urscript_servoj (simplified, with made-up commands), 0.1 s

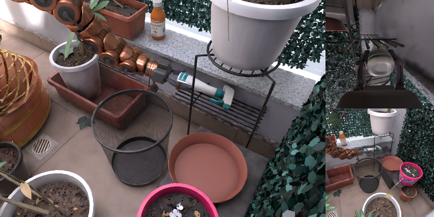R joints 21 28 -7 17 29 -17 -16, 872 -261 297, 85 -48 -21, 48 88 -6, 50. Torso joints 90. Camera 651 -895 919, 12 65 -75, 98 -20 -1
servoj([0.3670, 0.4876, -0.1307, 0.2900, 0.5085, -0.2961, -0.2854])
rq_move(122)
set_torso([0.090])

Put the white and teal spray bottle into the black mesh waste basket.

servoj([0.4192, 0.4281, -0.1748, 0.3503, 0.4338, -0.2726, -0.1463])
rq_move(147)
